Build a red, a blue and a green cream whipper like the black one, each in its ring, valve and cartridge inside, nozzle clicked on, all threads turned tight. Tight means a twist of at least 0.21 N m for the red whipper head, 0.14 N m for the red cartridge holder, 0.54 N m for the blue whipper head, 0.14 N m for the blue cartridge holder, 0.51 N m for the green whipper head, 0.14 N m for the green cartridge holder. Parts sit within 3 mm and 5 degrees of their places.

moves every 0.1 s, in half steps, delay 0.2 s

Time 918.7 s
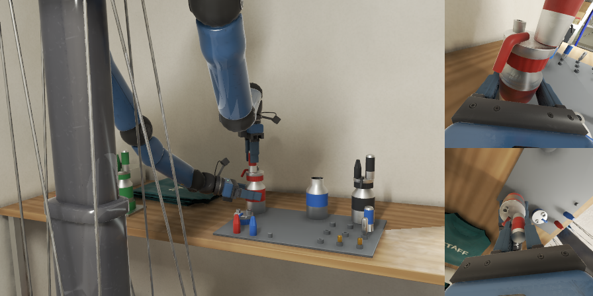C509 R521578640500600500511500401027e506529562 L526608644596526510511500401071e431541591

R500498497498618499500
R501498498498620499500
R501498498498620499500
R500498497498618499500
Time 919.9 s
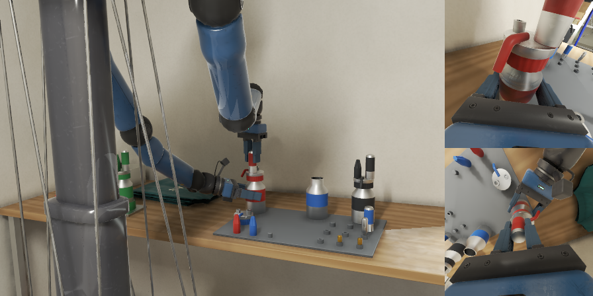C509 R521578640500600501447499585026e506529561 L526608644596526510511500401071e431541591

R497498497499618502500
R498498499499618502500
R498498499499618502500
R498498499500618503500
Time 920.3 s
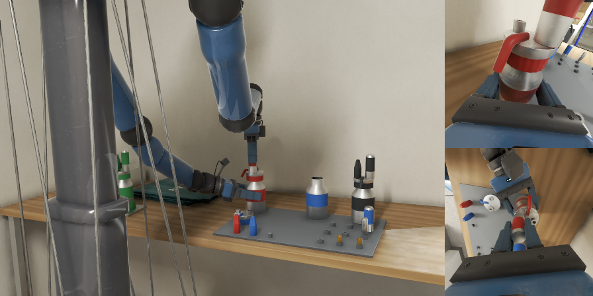C509 R521578639500600501534499594026e506529561 L526608644596526510511500401071e431541591

R498498499502618501500
R497498500500618500500
R497498500500588500500
R498498499500540500500
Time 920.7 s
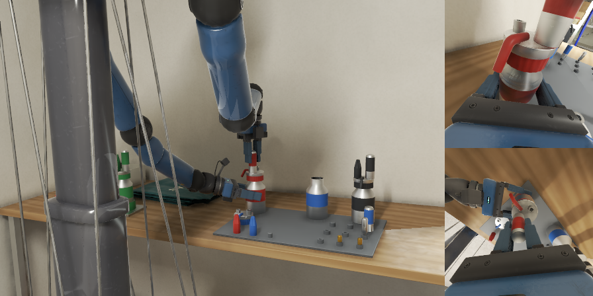C509 R521578639500600501595500533026e506529561 L526608644596526510510500401071e431541591

hold
hold
R500498500502500501511
hold
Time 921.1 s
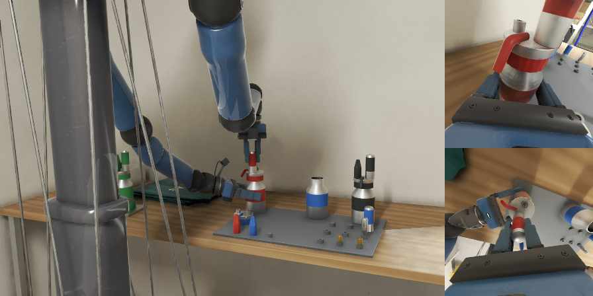C509 R521578639500600500600499504026e506529561 L526608644596526510511500401071e431541591

hold
hold
hold
hold
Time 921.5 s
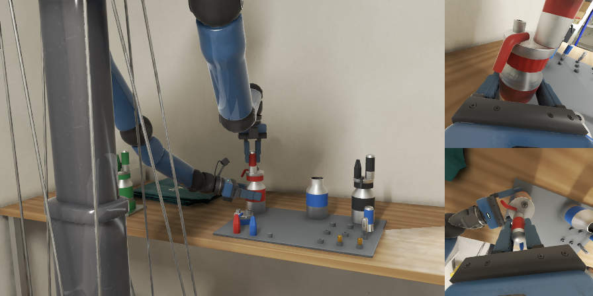C509 R521578639500600501600500504030e506529561 L526608644596526510511500401071e431541591

R498500499500490500500
R498500499500450500500
R500500500500412500500
R501500498500396500500
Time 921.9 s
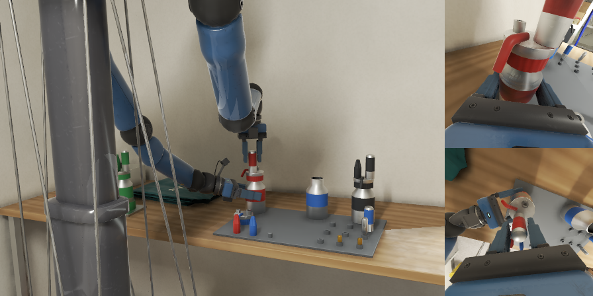C509 R521578639500600501599500512037e506529561 L526608644596526510511500401071e431541591

R501500498500394500500
R500500500500394500500
R500498500500394500500
R500498500500392500500
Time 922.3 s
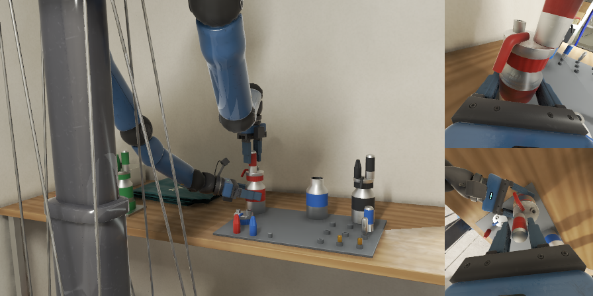C509 R521578639499600500562500578037e506529561 L526608644596526510511500401071e431541591

R500500500500402500500
R500500500500444500500
R498498499500482500500
hold
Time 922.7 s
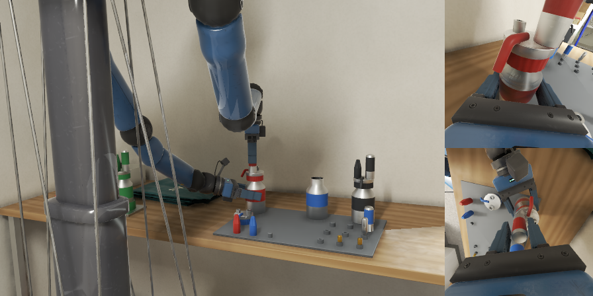C509 R521578639499600500494500600037e506529561 L526608644596526510511500401071e431541591

hold
hold
R500500500500500500478
hold
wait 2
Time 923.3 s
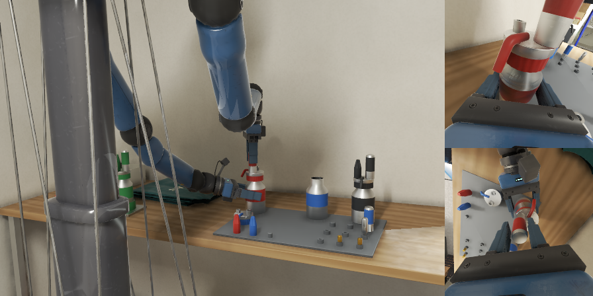C509 R521578639499600500490500600037e506529561 L526608644596526510511500401071e431541591

hold
R501500498
hold
R501500498500528500500
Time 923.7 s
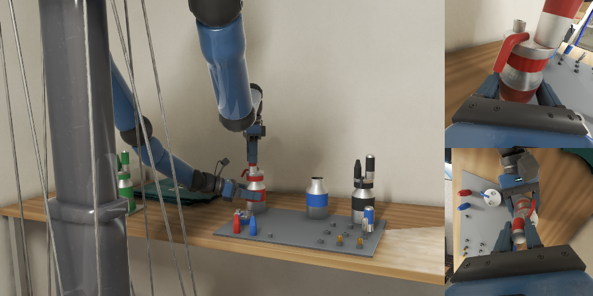C509 R521578639499600500490500600027e506529561 L526608644596526510511500401071e431541591

R503500500500572497500
R503500500500600497500
R503500500498608499500
R503500500498596499500
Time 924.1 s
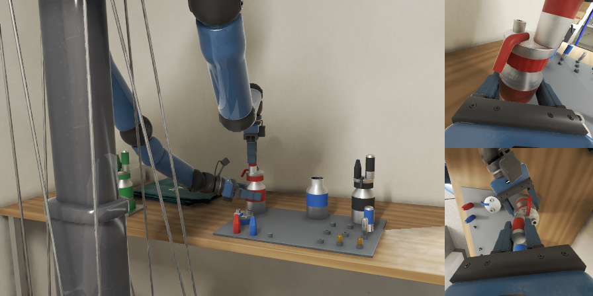C509 R521578640499600500535500594027e506529561 L526608644596526510511500401071e431541591

R501500498500576497500
R503500497500558497500
R503500497498550499500
R501500498498542499500
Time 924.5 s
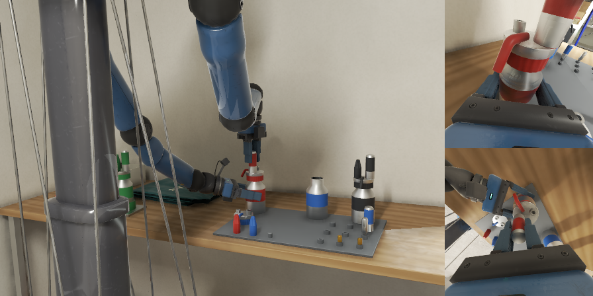C509 R521578640499600501582500557027e506529561 L526608644596526510510500401071e431541591

R501500498498536499500
R500500497498530499500
R500500497498524499500
R500500497498516499500
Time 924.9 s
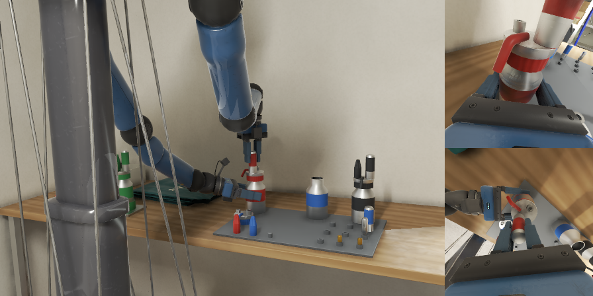C509 R521578640499600501595500531027e506529561 L526608644596526510510500400071e431541591

hold
R501500498
hold
R501500498498504499513
hold
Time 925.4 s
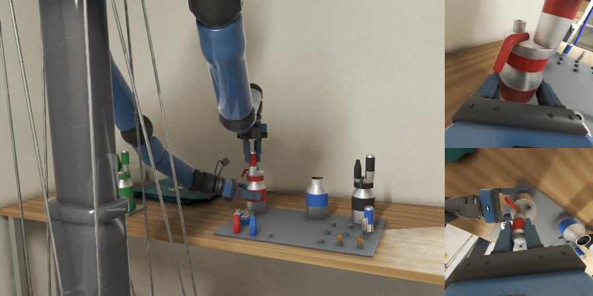C509 R521578640500600500596500527027e506529561 L526608644596526509510501400071e431541591

R500500497500502500500
hold
hold
hold
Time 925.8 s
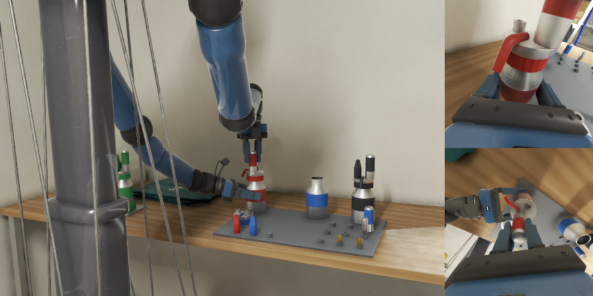C509 R521578639500600500596500527040e506529561 L526608644596526510511500401071e431541591

hold
R499490502
R499476502
R500458500
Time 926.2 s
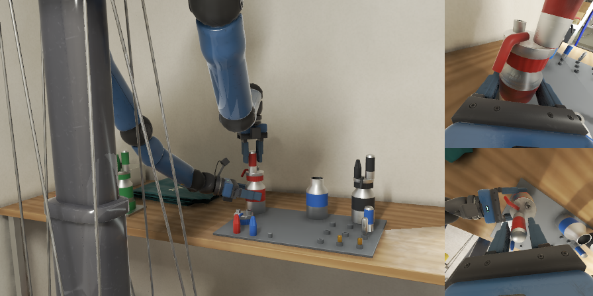C509 R521577639500600500596500526040e506529561 L526608644596526510511500401071e431541591

R501442498503498500500
R520448477511484496500
R544468443519466493500
R562496416516456490500
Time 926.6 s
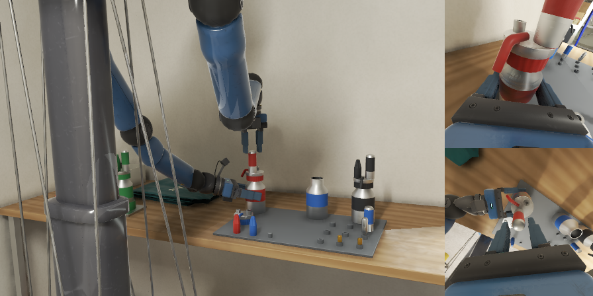C509 R524566636502600506594496534040e506530560 L526608644596526510510500401071e431541591

R571520403508452491500
R573538402499450492500
R569546403494450492500
R564550405490450494500
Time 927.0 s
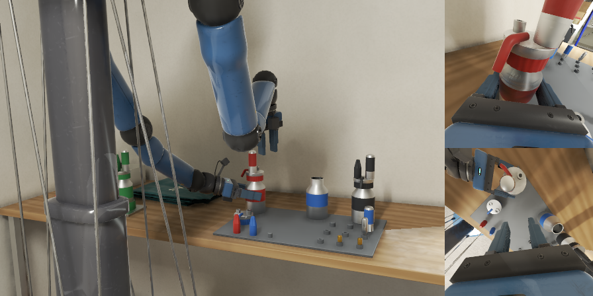C509 R539571615505599512575488565040e509542541 L526608644596526510511500401071e431541591

R564552405488452495500
R564554405489452498500
R563556406489450501500
R562558408489450501500
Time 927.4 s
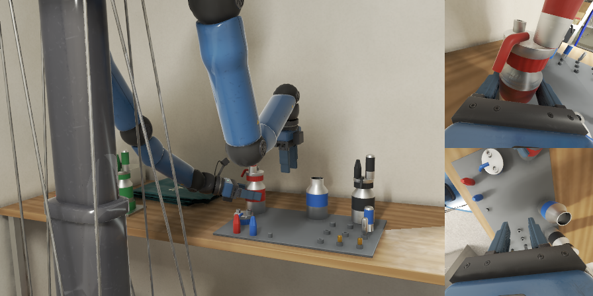C509 R551581597504600507550492586040e510548527 L526608644596526510511500401071e431541591

R560560409490450502500
R559562411493450502500
R559564414496450502500
R557566420497454500500
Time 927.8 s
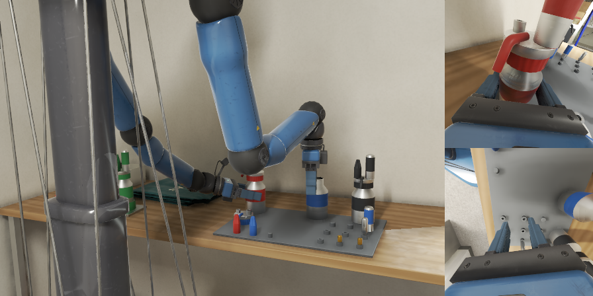C509 R564594577500600501514499599040e510550518 L526608644596526510511500401071e431541591

R550568427498456499500
R537560445500462497500
R525550466500472497500
R513534482498482499500
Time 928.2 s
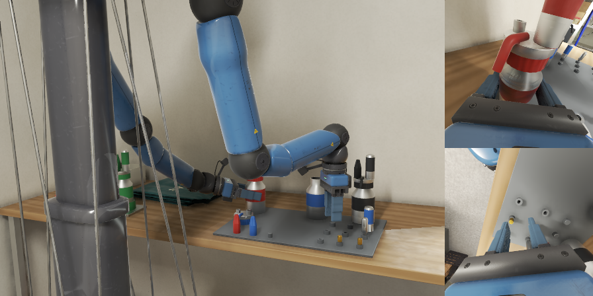C509 R575610560500600500479499598040e511551513 L526608644596526510511500401071e431541591

R505514494
hold
hold
R501514498501500498486
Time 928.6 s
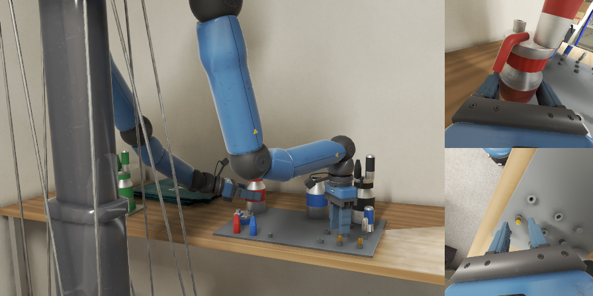C509 R576613559500600500474500596040e511551512 L526608644596526510511500401071e431541591

R500530497
R500532497
R500524500
R500514500
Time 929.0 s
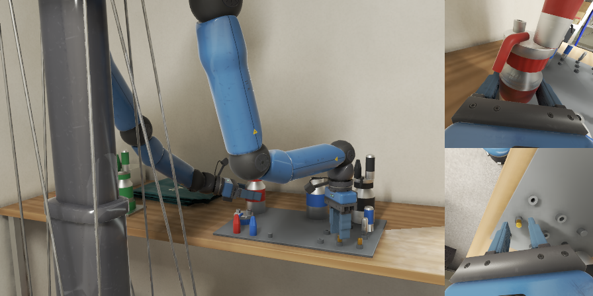C509 R576618558500600500474500596039e511551512 L526608644596526510511500401071e431541591

R500504500
hold
hold
hold
hold
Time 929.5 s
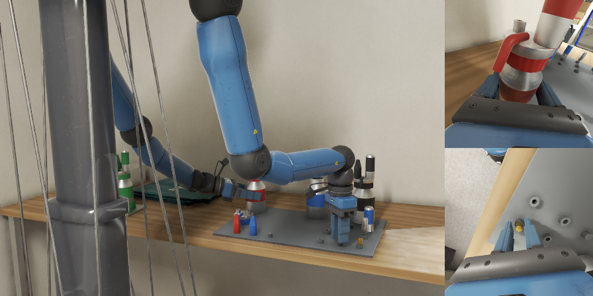C509 R576620558501600500474500596026e511551512 L526608644596526510511500401071e431541591

hold
hold
R500500500
R500502500
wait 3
R500498500500500500480
hold
hold
R500500500
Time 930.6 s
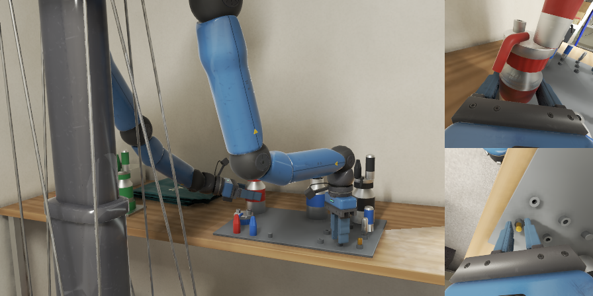C509 R576620558501600500474500596025e511551512 L526608644596526510511500401071e431541591

hold
hold
R500492500
R500478500
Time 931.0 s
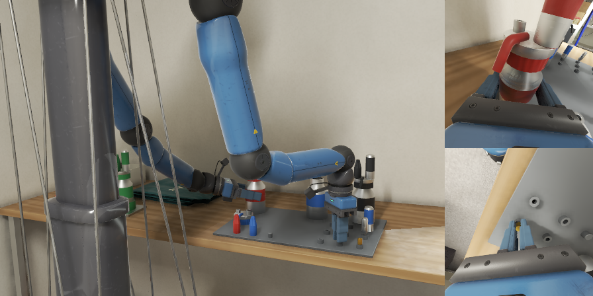C509 R576620558501600500474500596011e511551512 L526608644596526510511500401071e431541591

R498464509500488500500
R493452523500466500500
R485446548499438502500
R477446575499412502500
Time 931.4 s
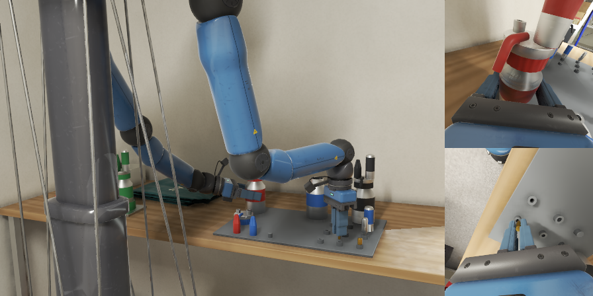C509 R575611562501600500457500590011e511551513 L526608644596526510511500401071e431541591

R471448594500398500500
R467452599500394500500
R463456597500392500500
R458458596502392501500
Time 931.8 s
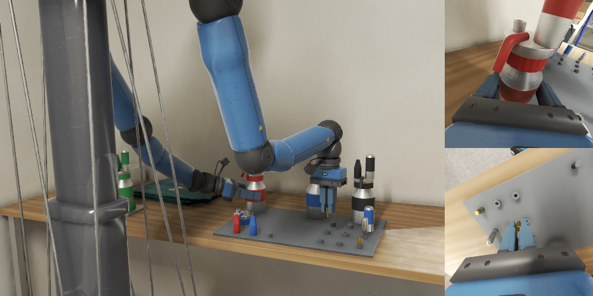C509 R570602579501600500410501544011e515549522 L526608644596526510511500401071e431541591

R457460595502392501500
R454460595500392500500
R448460593500392500500
R445462590500392500500
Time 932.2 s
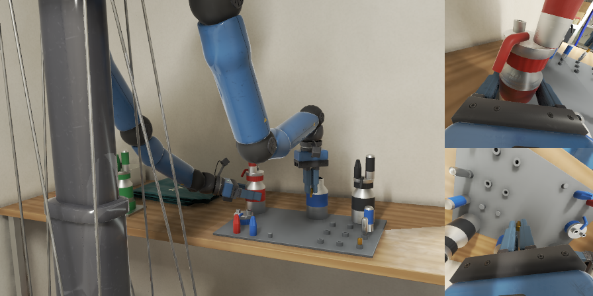C509 R561593601500600500407500464011e517544535 L526608644596526510511500401071e431541591

R444464589500394500500
R439464588502392501500
R435464587502392501500
R433466585500392500500
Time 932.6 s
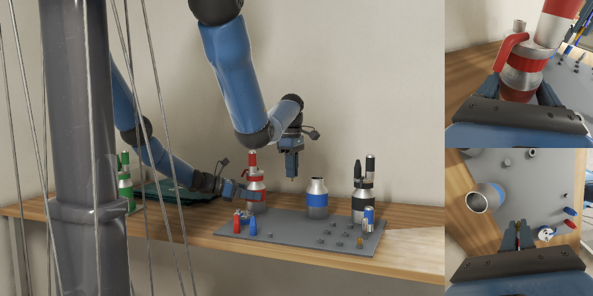C509 R548585621500600500463500407011e516537549 L526608644596526510511500401071e431541591

R432470581500394500500
R430474577502398501500
R436480567502410501500
R450486552502428501500
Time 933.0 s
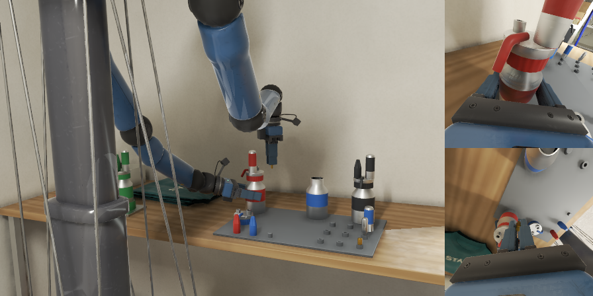C509 R533578639500600500541500409011e512526563 L526608644596526510511500401071e431541591

R467498535503452500500
R484512518501474498500
R495516506500488500500
hold
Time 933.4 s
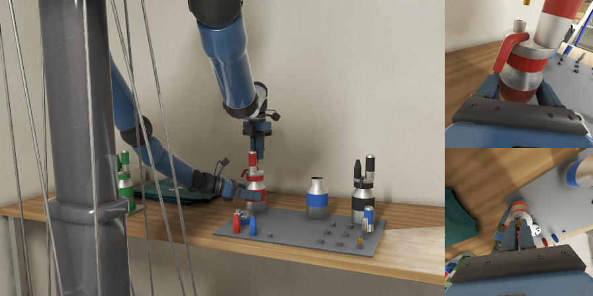C509 R525578648501600500573500432011e509520569 L526608644596526510511500401071e431541591

hold
hold
R500502497
R500504497
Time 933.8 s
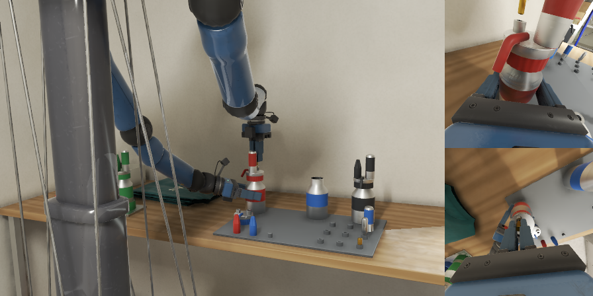C509 R525579648500600500575500433011e509520570 L526608644596526510511500401071e431541591

R501506498
R501508498
R501508498
R500508500
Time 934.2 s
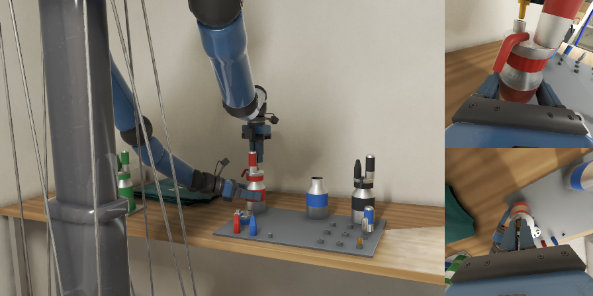C509 R525580648500600500574500433011e509520569 L526608644596526510511500401071e431541591

R500510500
R500512500
R500508500
R500508500
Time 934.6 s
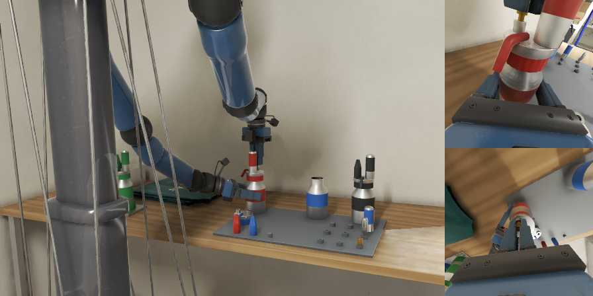C509 R525583648500600500574500433011e509520570 L526608644596526510511500401071e431541591

R500506500
hold
hold
R500500500
hold
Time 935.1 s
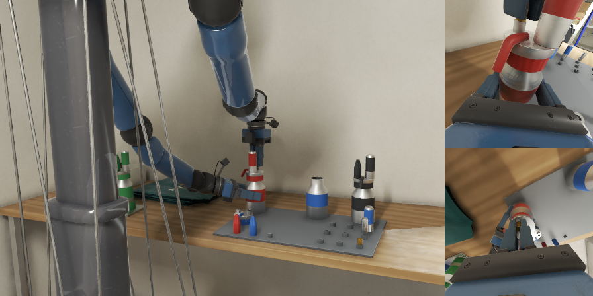C509 R525583648500600500574500433011e509520570 L526608644596526510511500401071e431541591

hold
hold
R500500500500500500525
hold
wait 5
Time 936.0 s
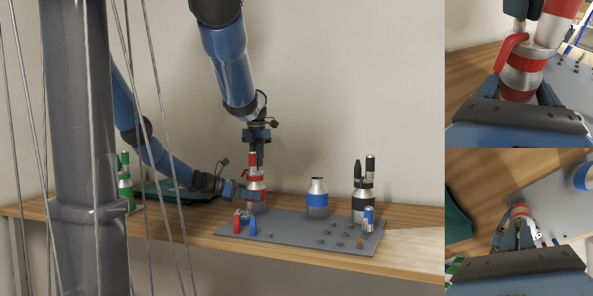C509 R525583648500600500574500433013e509520570 L526608644596526510511500401071e431541591

hold
R500494497
R500482497
R501466498503502500500
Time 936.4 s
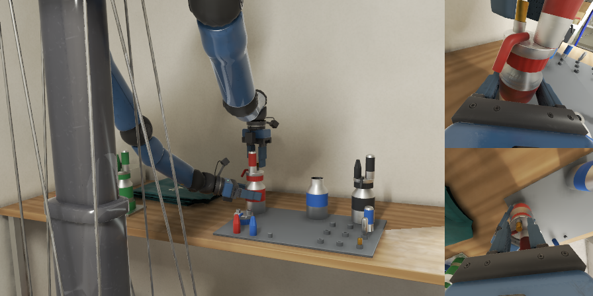C509 R525583648500600500574500433036e509520570 L526608644596526510511500401071e431541591

R505444497508506499500
R510428485514510499500
R516416469517512496500
R518418452517512496500
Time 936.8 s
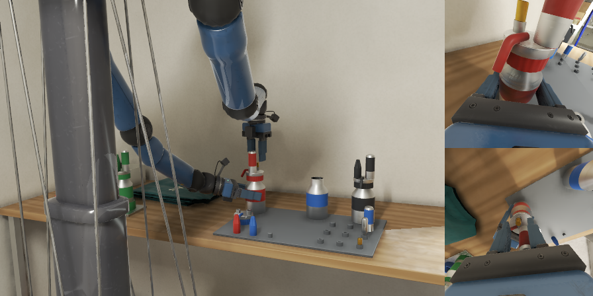C509 R526574647501600505572503431036e509524566 L526608644596526510511500401071e431541591

R499452425514514499500
R476498402510516501500
R458542399500516503500
R446572407493516505500
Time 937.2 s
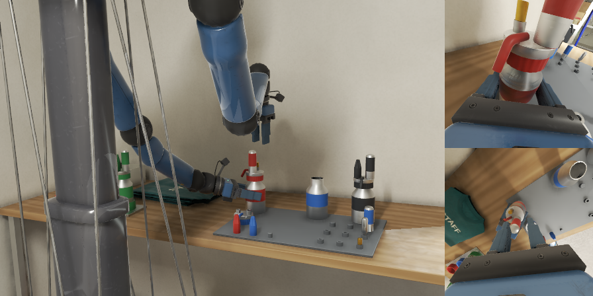C509 R526561631504598517564511424036e507537551 L526608644596526510511500401071e431541591

R445588414489516506500
R449592418488516505500
R455594418485516505500
R460594418483516504500
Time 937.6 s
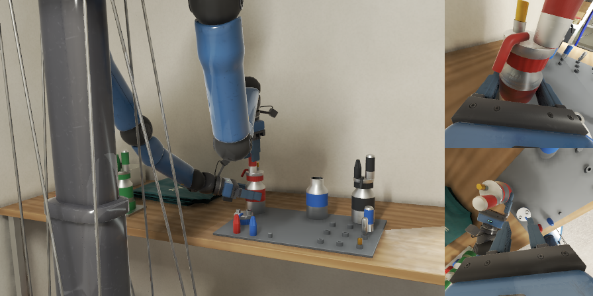C509 R516576614502599512555509417036e500548532 L526608644596526510511500401071e431541591

R465590422487516502500
R471584432493514502500
R480568450496510502500
R486552467497508500500
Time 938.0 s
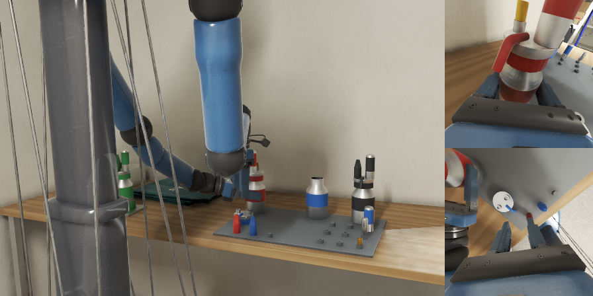C509 R507597597501600502544501410036e496552516 L526608644596526510511500401071e431541591

R495528485
R500508494
hold
hold
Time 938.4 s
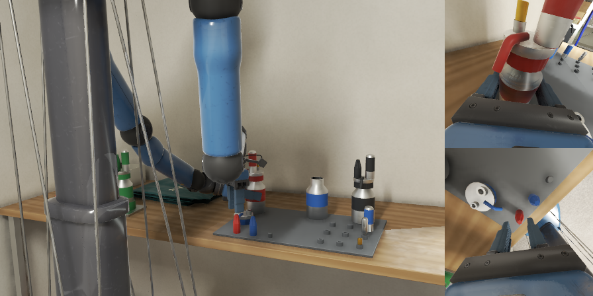C509 R504606591500600500540500408036e496553512 L526608644596526510511500401071e431541591

R500514500
R500530497500500503500
R500542497
R500546500
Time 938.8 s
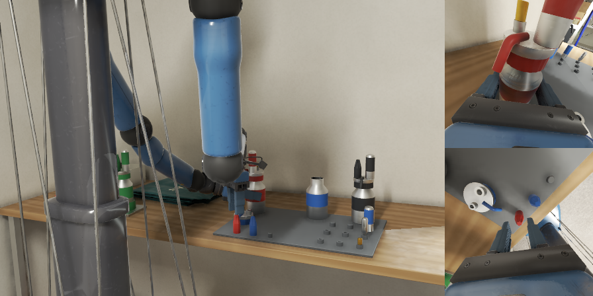C509 R504610591500600500540500408036e496553511 L526608644596526510511500401071e431541591

R500542500
R500534500
R500524500
R500518500
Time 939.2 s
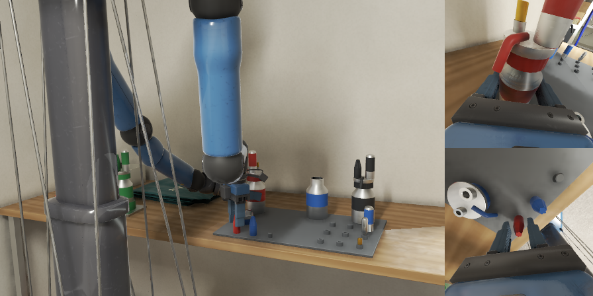C509 R504620591499600500540500408036e496553512 L526608644596526510511500401071e431541591

R500510500
hold
hold
R500500497
